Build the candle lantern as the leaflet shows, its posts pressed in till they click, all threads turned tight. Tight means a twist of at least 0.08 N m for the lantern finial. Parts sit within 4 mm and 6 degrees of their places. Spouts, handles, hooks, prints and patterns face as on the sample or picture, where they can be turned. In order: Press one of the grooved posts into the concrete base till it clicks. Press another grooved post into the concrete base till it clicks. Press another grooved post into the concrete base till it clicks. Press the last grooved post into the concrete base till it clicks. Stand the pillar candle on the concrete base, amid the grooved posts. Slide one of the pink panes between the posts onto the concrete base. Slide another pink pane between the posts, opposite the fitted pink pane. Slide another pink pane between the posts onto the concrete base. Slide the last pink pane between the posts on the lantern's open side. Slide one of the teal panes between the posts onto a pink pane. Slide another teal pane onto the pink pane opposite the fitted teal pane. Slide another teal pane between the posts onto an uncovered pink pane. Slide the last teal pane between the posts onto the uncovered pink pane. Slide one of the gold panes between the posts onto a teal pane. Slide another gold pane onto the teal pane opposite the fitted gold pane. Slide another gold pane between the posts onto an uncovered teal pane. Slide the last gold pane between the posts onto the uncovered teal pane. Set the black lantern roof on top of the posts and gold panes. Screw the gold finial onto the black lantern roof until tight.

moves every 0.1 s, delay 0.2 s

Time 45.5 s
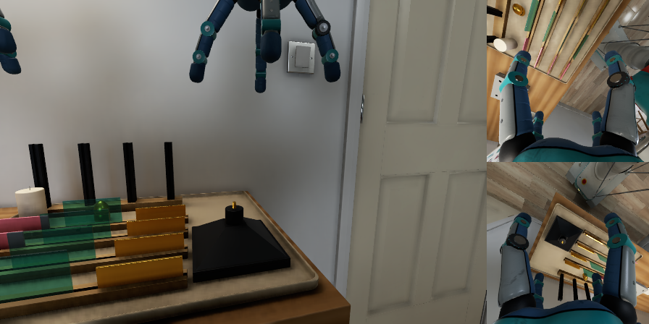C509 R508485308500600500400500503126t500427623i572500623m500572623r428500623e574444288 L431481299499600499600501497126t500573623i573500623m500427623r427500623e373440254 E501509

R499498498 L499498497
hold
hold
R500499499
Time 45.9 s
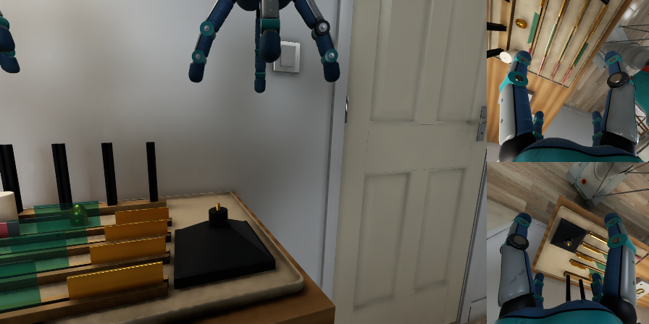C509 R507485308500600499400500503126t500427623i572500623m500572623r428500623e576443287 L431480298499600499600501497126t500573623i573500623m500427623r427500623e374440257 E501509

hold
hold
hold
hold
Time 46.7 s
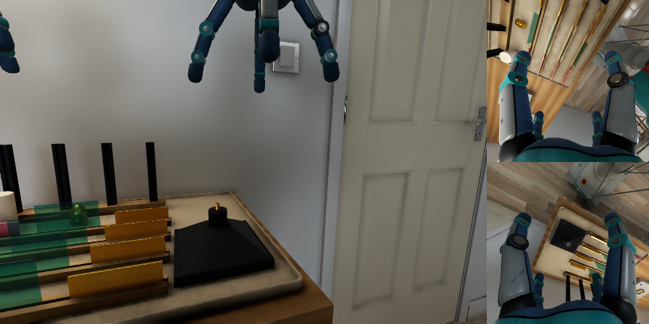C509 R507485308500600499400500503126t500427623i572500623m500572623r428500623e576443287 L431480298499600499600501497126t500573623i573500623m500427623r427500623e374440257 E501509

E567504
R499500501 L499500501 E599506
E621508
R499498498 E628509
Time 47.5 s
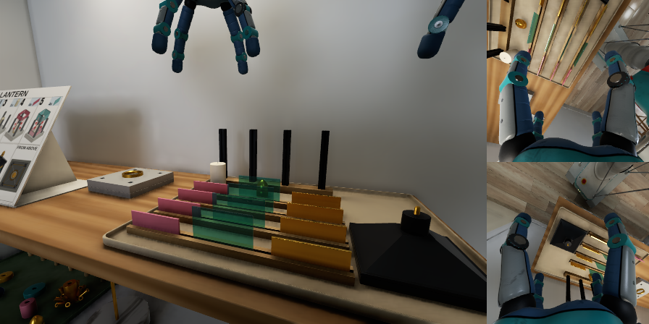C512 R561484284500600499426500567126t500427623i572500623m500572623r428500623e599442223 L497479326499600500574501433126t500573623i573500623m500427623r427500623e426439332 E542512

hold
hold
hold
R500498499 L500498499
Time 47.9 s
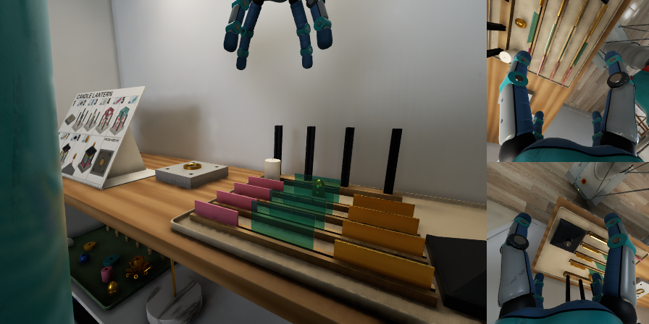C513 R570483274500600500438500578126t500427623i572500623m500572623r428500623e598442208 L513479326499600500562501422126t500573623i573500623m500427623r427500623e444439343 E551512

hold
R500499498 Lt500497500i497500500m500503500r503500500
R502499492500502500500 L500499505500499500500t500489500i489500500m500511500r511500500
R506499483500505500500 L501499511500498500500t500488500i488500500m500512500r512500500
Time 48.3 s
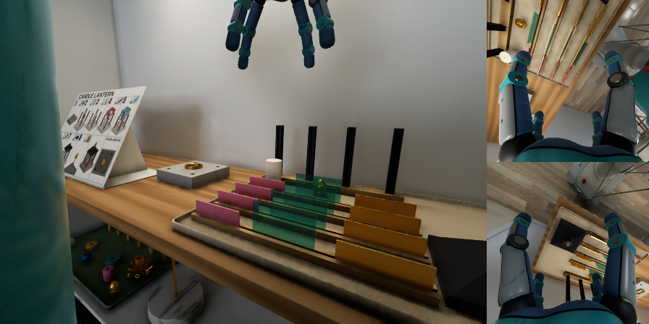C513 R570483273500600500438500578126t500427623i572500623m500572623r428500623e598442208 L514479326499600500562501422126t500573623i573500623m500427623r427500623e445438343 E551512

R512498472500508500500 L503500518500497500500t500490500i489500500m500511500r511500500
R515499463500510500500 L504501523500496500500t500493500i489500500m500511500r511500500
R517499458500511500500 L504504527500496500500t500494500i489500500m500511500r511500500
R518498456500512500500e516497455 L504506532501496500500t500495500i489500500m500511500r511500500
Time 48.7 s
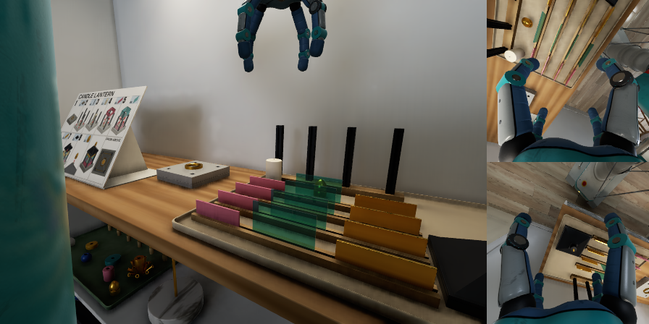C513 R574483264500600500445500584126t500427623i572500623m500572623r428500623e602442201 L515479332499600500565500424106t500560623i559500623m500441623r441500623e445439343 E551512

R519499456500512500500 L505507536501495500500t500495500i489500500m500511500r511500500
R518499456500512500500 L506509538500495499500t500493500i489500500m500511500r511500500
R519499455499512500500 L506510539500495499500t500492500i488500500m500512500r512500500
R518498456499512500500 L506509539501495500500t500491500i488500500m500512500r512500500
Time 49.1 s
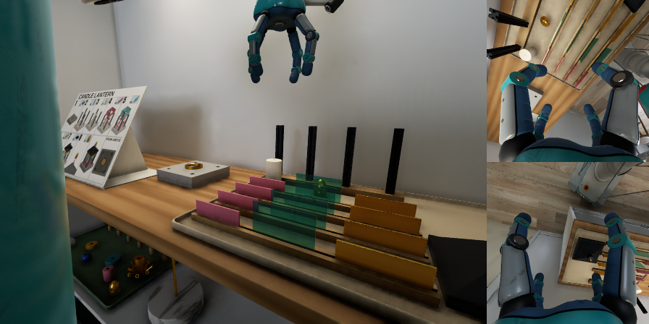C513 R582484245500600500461500592126t500427623i572500623m500572623r428500623e609441181 L517482347499600500570500429086t500553624i547500624m500454624r453500624e446442345 E551512

R517498458500511500500 L506509539501494500500t500491500i488500500m500512500r512500500
R516499460500510500500e497501455 L506509539501494500500t500491500i487500500m500513500r513500500
R513499468499509500500 L506509539501495499500t500488500i494500500m500506500r506500500
R509498478499506500500 L506510539500495499500t500487500i494500500m500506500r506500500
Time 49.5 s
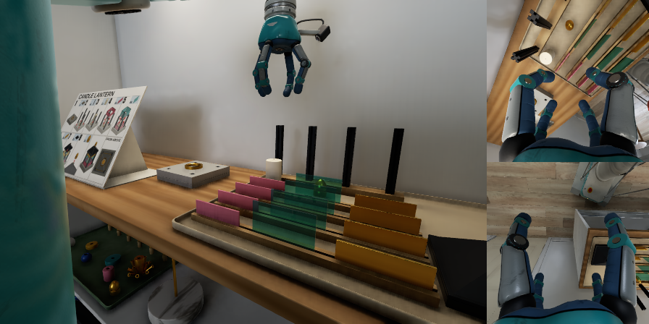C513 R590483226500600500478500598126t500427623i572500623m500572623r428500623e611443160 L521487364499600500576500435062t500542624i533500624m500467624r467500624e451445347 E551512

R505499488500503500500 L505510537500495500500t500487499e520505501
R501499496500501500500 L505509533501495500500t500493498i486500496m500514496r514500496
L504507527501496499500t500498500i498500500m500502500r502500500
R499498500 L503508521501497500500t500498500i501500500m500499500r499500500
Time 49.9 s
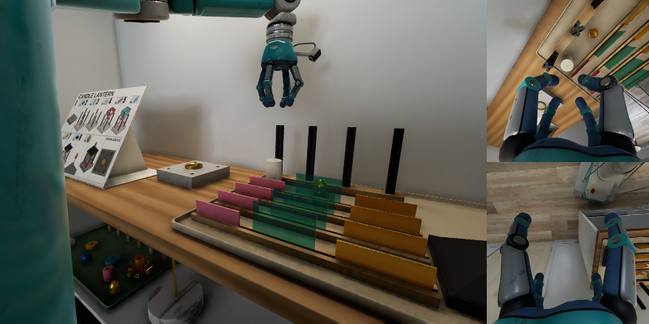C513 R594483218500600500486500599126t500427623i572500623m500572623r428500623e609443148 L524492381499600499581500441040t500527623i526500624m500474624r474500624e459448348 E551512

L502509514501498500500
L501509507500498500500
L499505503i501500500m500499500r499500500
hold
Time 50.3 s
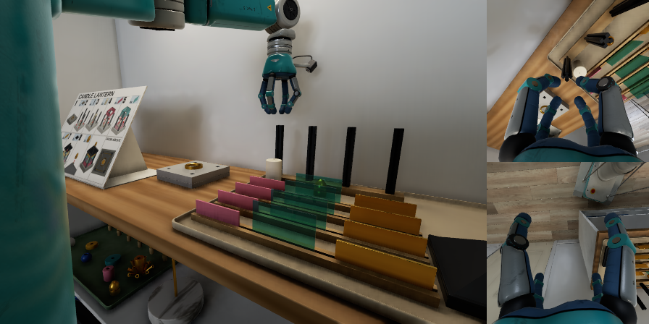C513 R594483218500600500486500599126t500427623i572500623m500572623r428500623e609443148 L525497390500600500583500445036t500525623i524500623m500476623r476500623e466451348 E551512

hold
hold
hold
hold
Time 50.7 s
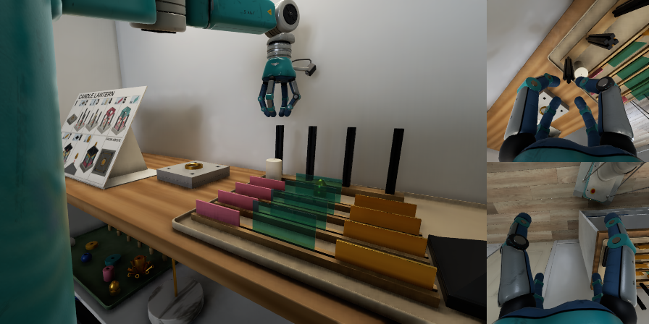C513 R594483218500600500486500599126t500427623i572500623m500572623r428500623e609443148 L525498390500600500584500445036t500524623i525500623m500475623r475500623e467452348 E551512

R499498499 L499497499
hold
hold
R499498499
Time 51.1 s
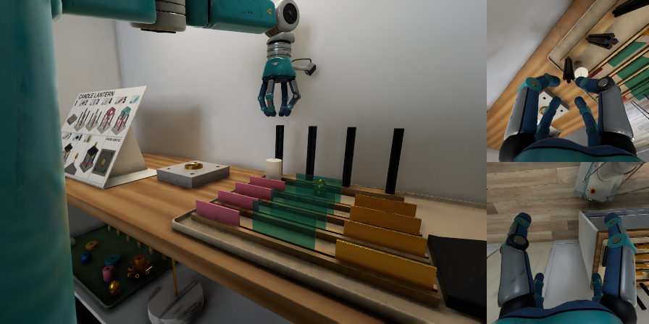C513 R593483218500600500486500599126t500427623i572500623m500572623r428500623e609443148 L525497390500600500584500445036t500524623i525500623m500475623r475500623e467452348 E551512

L500498499
L501501499
L503508499500501500500
L504517500i499500500m500501500r501500500
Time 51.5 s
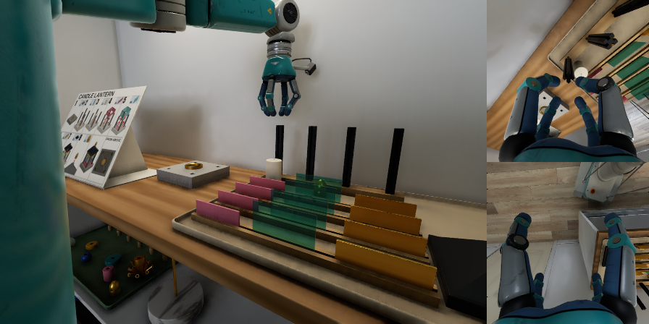C513 R593483218500600500486500599126t500427623i572500623m500572623r428500623e609443148 L525497390500600500584500445036t500524623i525500623m500475623r475500623e467452348 E551512

L504525500501501500500t500495498i492500497m500509497r508500497
L502528499t500496500i495500500m500505500r505500500
L500525500
L500520500t500498501i498500501m500502501r502500501
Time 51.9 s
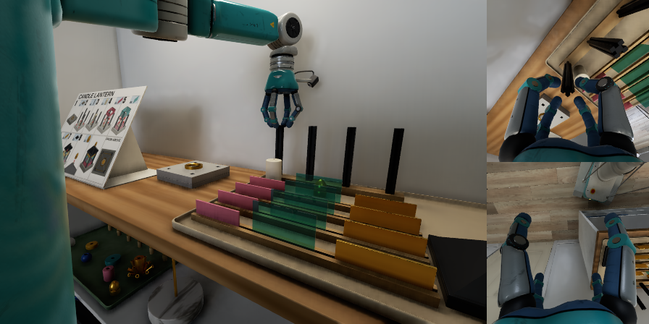C513 R593483218500600500486500599126t500427623i572500623m500572623r428500623e609443148 L527507390499600500583501444030t500522622i521500622m500479622r479500622e467455349 E551512

L500515500t500497501i496500501m500504501r504500501
L499510499t500496500i496500500m500504500r504500500
Lt500495500i495500500m500505500r505500500
Lt500495500i494500500m500506500r505500500
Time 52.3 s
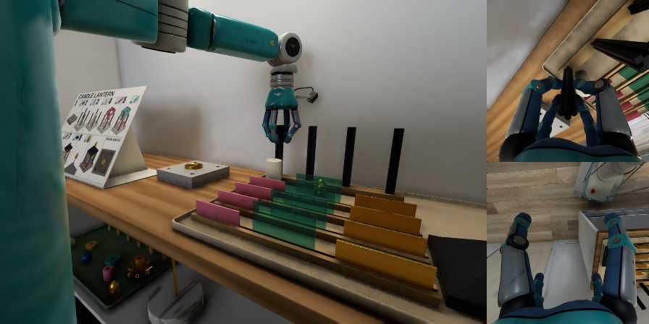C513 R593483218500600500486500599126t500427623i572500623m500572623r428500623e609443148 L527515390500600500583501444023t500519623i518500623m500482623r482500623e467459350 E551512

Lt500496500r505500500
Lt500495500i495500500m500505500r505500500
L500495500t500497499i495500498m500505498r505500498
L499487500t500486492i479500486m500522486r521500487
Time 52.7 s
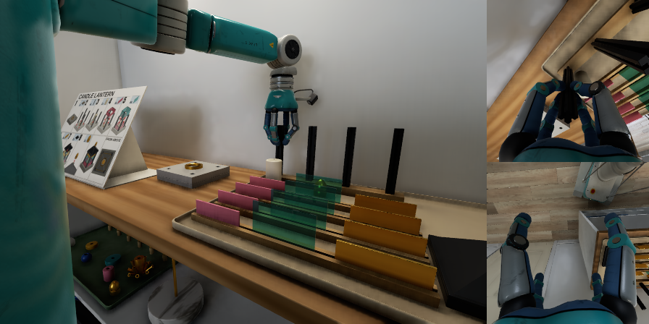C513 R593483218500600500486500599126t500427623i572500623m500572623r428500623e609443148 L527516390500600500583501444014t500514623i513500624m500487624r486500624e466460350 E551512

L497479500t500475481i464500469m500536469r535500470
L491473503t500469472i458500455m500542454r541500455
L481472508t500470473
L465478516500501500500t500471475i460500457m500541456r540500458
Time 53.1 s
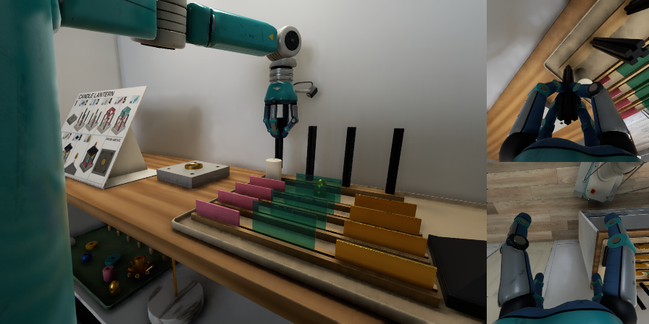C513 R593483218500600500486500599126t500427623i572500623m500572623r428500623e609443148 L526510390500600500583501444009t500511622i511500622m500489623r489500622e466458350 E551512

L452485521
L446492524
L445496524500501500500
L444497525e475498498
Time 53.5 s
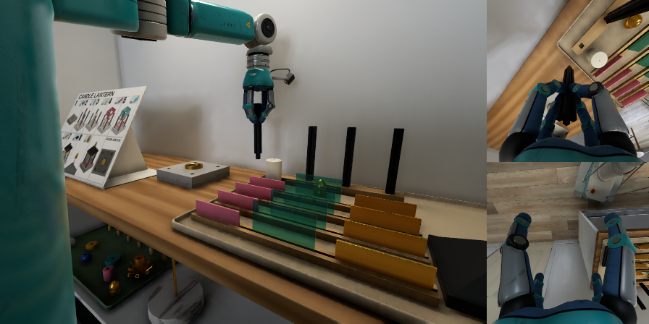C513 R593483218500600500486500599126t500427623i572500623m500572623r428500623e609443148 L510502398500600500582500443008t500511621i511500622m500489622r489500622e458455350 E551512

L444498525500501500500
L446497525
L446498524
L449498523500501500500
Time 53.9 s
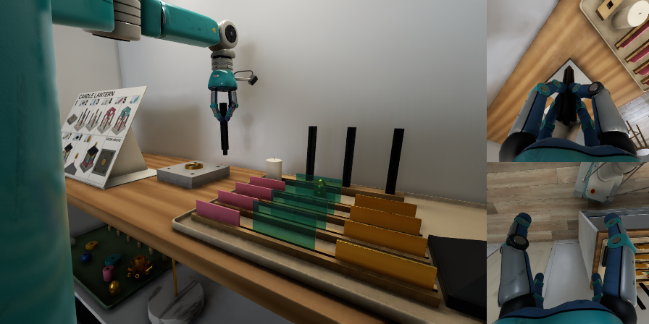C513 R593483218500600500486500599126t500427623i572500623m500572623r428500623e609443148 L486501410500600500581500442008t500511621i511500622m500489622r489500622e447454349 E551512

L455500520
L467503514
L480506509
L491508504
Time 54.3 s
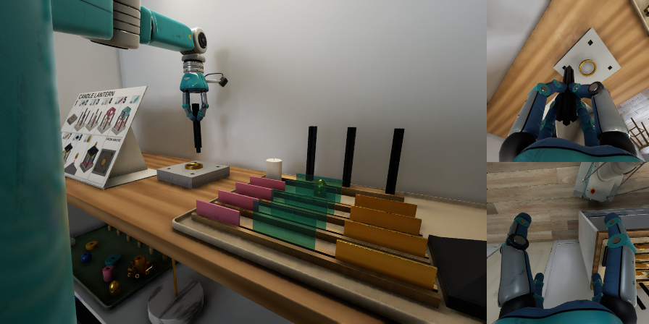C513 R593483218500600500486500599126t500427623i572500623m500572623r428500623e609443148 L465502419501600500581499441008t500511621i511500622m500489622r489500622e446457350 E551512

L498509501
L500509500501500500500
L500508499
hold
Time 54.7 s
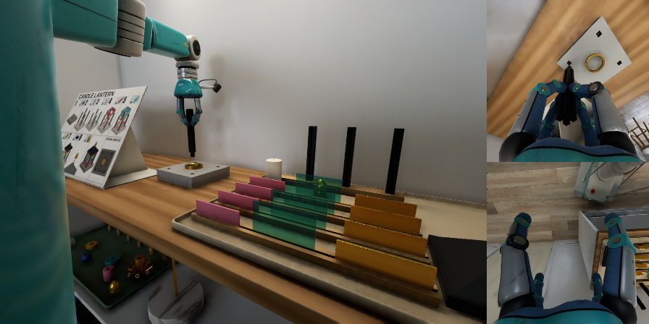C513 R593483218500600500486500599126t500427623i572500623m500572623r428500623e609443148 L462506421500600500581500441008t500511621i511500622m500489622r489500622e447460351 E551512

hold
hold
L504498499
L508498498499501500500
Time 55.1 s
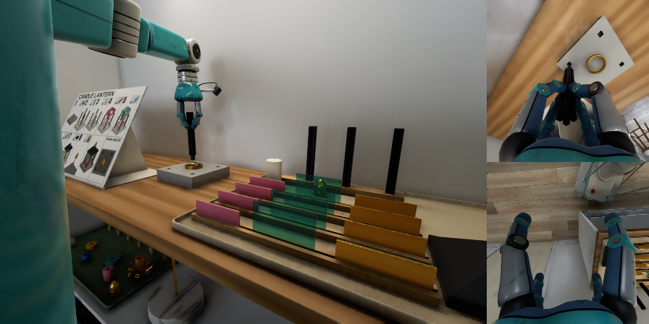C513 R593483218500600500486500599126t500427623i572500623m500572623r428500623e609443148 L462508421500600501581500441008t500511621i511500622m500489622r489500622e445460351 E551512

L507498498
hold
hold
hold
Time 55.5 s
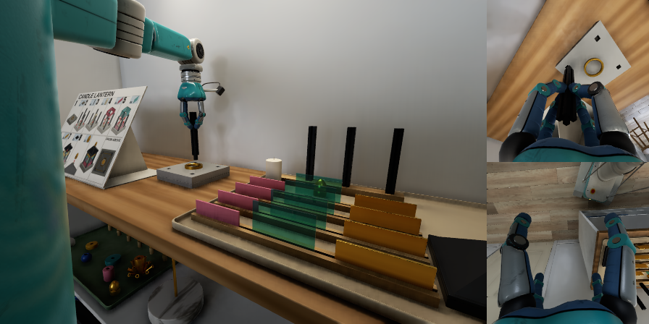C513 R593483218500600500486500599126t500427623i572500623m500572623r428500623e609443148 L465507421500600500580500441008t500511621i511500622m500489622r489500622e447461351 E551512

L498501500502500502500
L498502500503500503500
L498502499502499502500
L499502499
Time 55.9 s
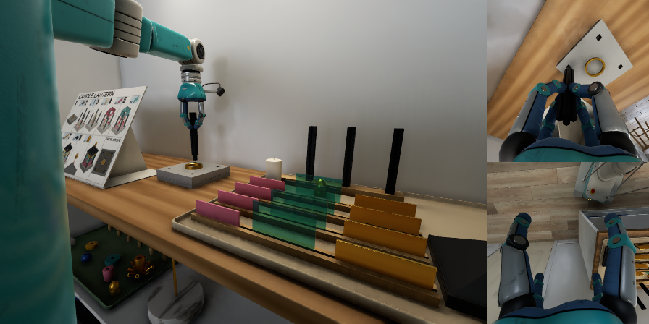C513 R593483218500600500486500599126t500427623i572500623m500572623r428500623e609443148 L464508421498600501580502440008t500511621i511500622m500489622r489500622e446460351 E551512

L499503500501500500500
L500503500
L500504499
L500505499
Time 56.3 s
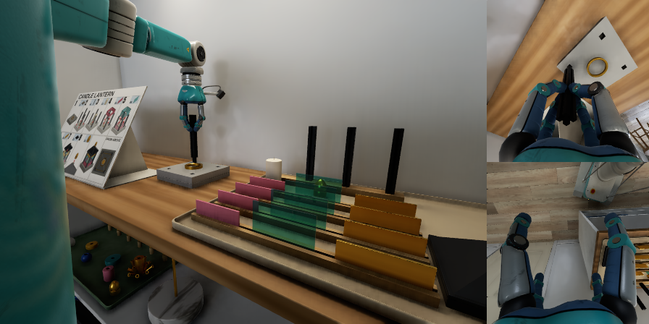C513 R593483218500600500486500599126t500427623i572500623m500572623r428500623e609443148 L464510421497600503581504441008t500511621i511500622m500489622r489500622e443460350 E551512

L499505500
hold
Li460499457m500541456r540499459
hold
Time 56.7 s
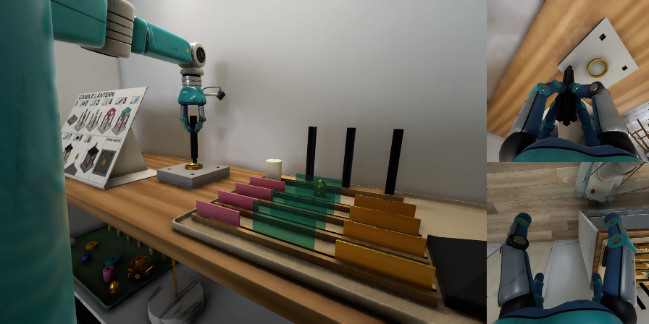C513 R593483218500600500486500599126t500427623i572500623m500572623r428500623e609443149 L464510421498600504581504441008t500511621i511500622m500489622r489500622e442460350 E551512

hold
hold
hold
hold
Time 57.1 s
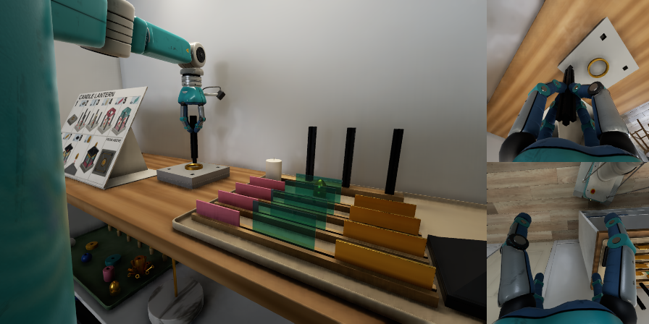C513 R593483218500600500486500599126t500427623i572500623m500572623r428500623e609443149 L464510421498600504581504441008t500511621i511500622m500489622r489500622e442460350 E551512

L499501501498500500500
L499496501497500499500i460499457m500541455r540499459
L500493501498501498500i460499457r540499459
L500491499499501498500i460499457r540499459
